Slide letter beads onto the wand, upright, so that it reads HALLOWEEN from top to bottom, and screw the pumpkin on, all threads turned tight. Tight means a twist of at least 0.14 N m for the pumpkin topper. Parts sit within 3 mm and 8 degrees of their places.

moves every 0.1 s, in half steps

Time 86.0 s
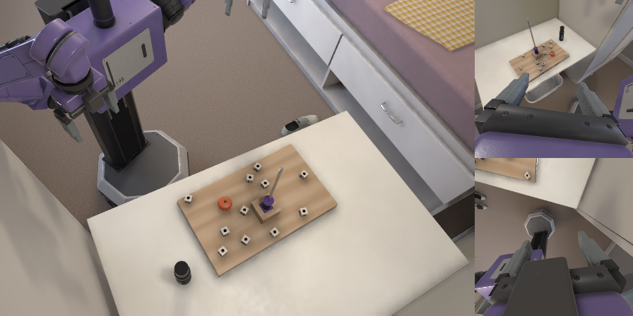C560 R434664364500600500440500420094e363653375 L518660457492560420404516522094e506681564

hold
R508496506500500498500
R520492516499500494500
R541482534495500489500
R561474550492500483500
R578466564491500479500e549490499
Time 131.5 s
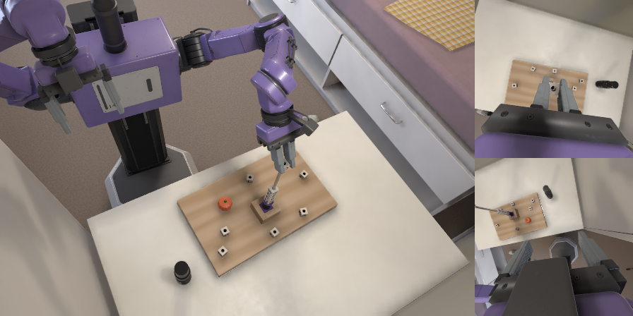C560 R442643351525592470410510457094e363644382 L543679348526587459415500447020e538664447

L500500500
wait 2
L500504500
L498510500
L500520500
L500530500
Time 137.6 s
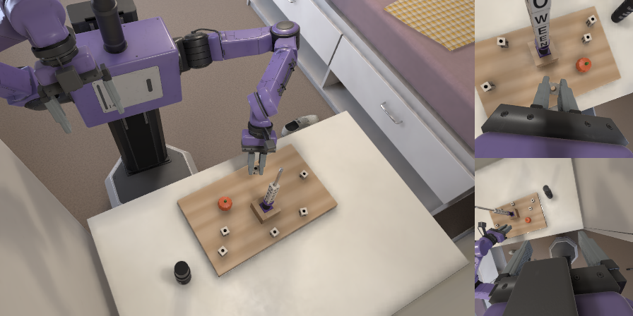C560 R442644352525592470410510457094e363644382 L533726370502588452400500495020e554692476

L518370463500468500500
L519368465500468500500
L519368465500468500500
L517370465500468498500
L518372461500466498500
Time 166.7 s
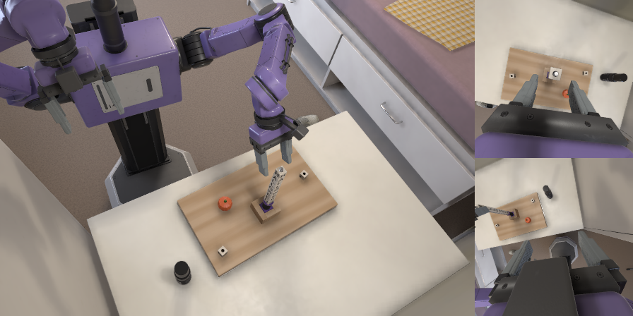C560 R442643352525592470410510457094e362644382 L538689355523591465417499444060e538661454

L431564547507466515500
L422588534510456518500
L416604519513448522500
L412608510513444522500
L411608498511444522500
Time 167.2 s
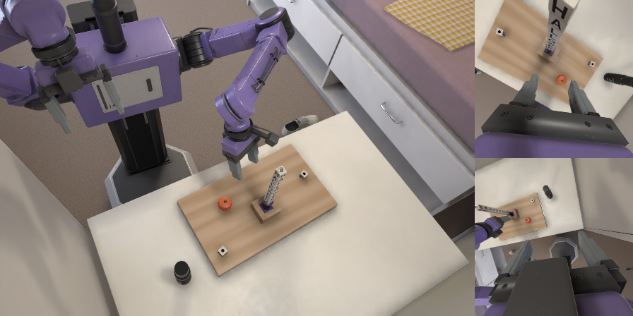C560 R442644351525592470410510457094e362643382 L521708361520596479442495418060e539663452

L412606485511444522500
L415604470512444524500
L425602460512442524500
L447594459512442524500
L478584466509444522500
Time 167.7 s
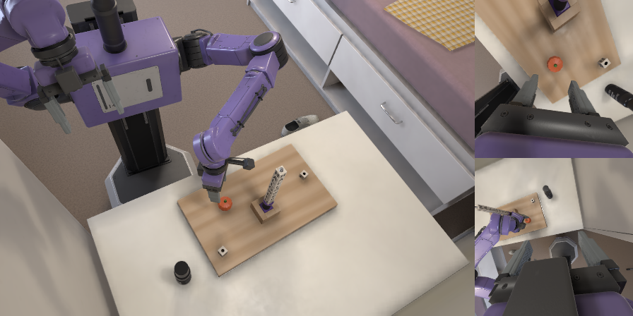C560 R442644351525592470410510457094e362643382 L505731354509599495483497401060e536670434

L516566480509452521500
L543552492506462517500
L545538500505476511500
L529532502501488506500
L510520500
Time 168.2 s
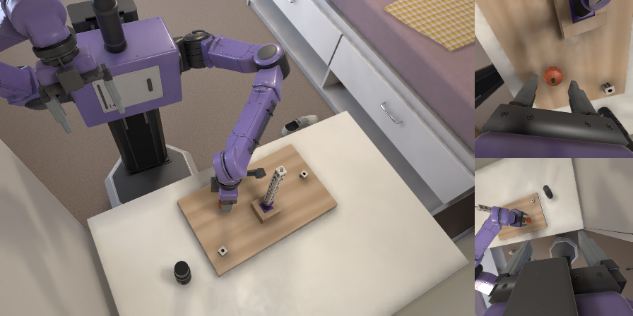C560 R442643352525592470410510457094e362643382 L511741353499600500506500400060e538678432

L502512500
L500504500500500498500
L500502500
L500500500
hold
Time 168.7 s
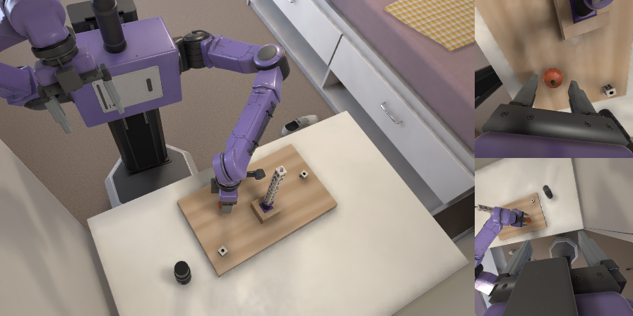C560 R442643352525592470410510457094e362643382 L511742353500600500506500400060e538678431

hold
L498516500
L498534502
L500548502
L502544502
L500534500
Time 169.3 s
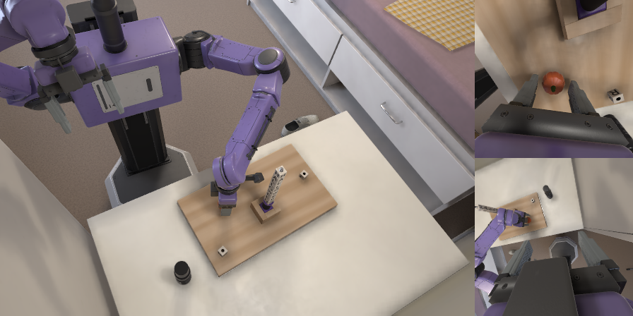C560 R442644352525592470410510457094e362643382 L511749353500600500506500400060e539681431

L498522500
hold
hold
hold
L502500500500500500460
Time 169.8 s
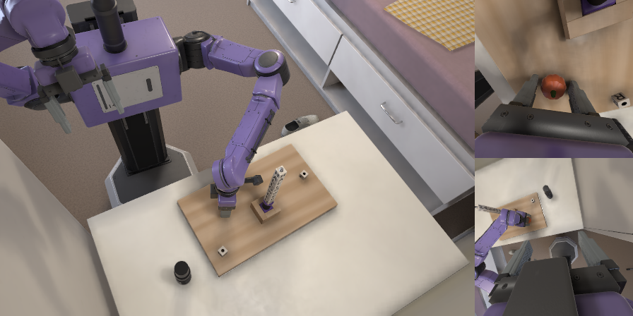C560 R442644352525592470410510457094e362643382 L511752353500600500506500400060e540682430

L502500500500500500460
L500500500500500500460
L500500500500500500490
L498500500500500500490
L500500500500500500490
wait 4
R500496500 L500494500
R500482500e500484500 L500482500e502486502
R500464500e500464500 L500462500e502468502
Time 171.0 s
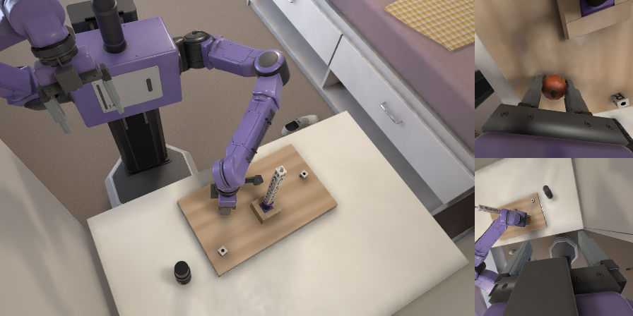C560 R442643351525592470410510457094e363643382 L511751353500600500506500400044e540682430

R500446502e502448502 L500446500e502450502
R498438502e505444503 L498438502e500444502
R498440502e505446505 L498440502e500444502
R500450500e500450500 L500450500e500450500
R502468500e493460495 L500468500e502460498
